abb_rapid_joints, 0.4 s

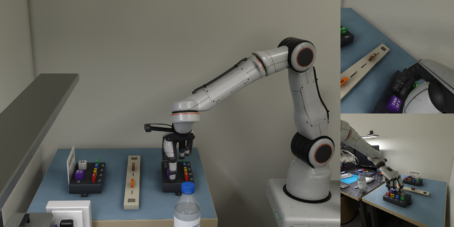R joints -22 12 106 -64 90 92, 561 53 64, 1 0 -100, 13 -99 0, 64, tips 21 24 177, 33 110 178, 9 109 178, -14 58 93, -31 56 83. Torso joints 354. Camera 537 1444 734, 2 -95 -31, -100 -2 1
MoveAbsJ [-21.6,11.9,106.0,-63.8,89.5,91.9], vmax, fine, tool0;
g_MoveTo 64.3;
Set_thumb [21.0,23.5,176.7];
Set_index [33.5,109.5,178.1];
Set_middle [8.7,108.7,177.8];
Set_ring [-14.0,57.5,92.5];
Set_little [-30.7,56.2,82.8];
Set_torso [353.8];

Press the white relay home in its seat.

MoveAbsJ [-21.5,11.1,105.3,-64.1,91.0,90.3], vmax, fine, tool0;
g_MoveTo 65.1;
Set_thumb [21.1,23.6,176.7];
Set_index [33.6,110.3,177.8];
Set_middle [9.7,110.8,177.7];
Set_ring [-14.0,57.6,92.8];
Set_little [-29.7,55.1,84.6];
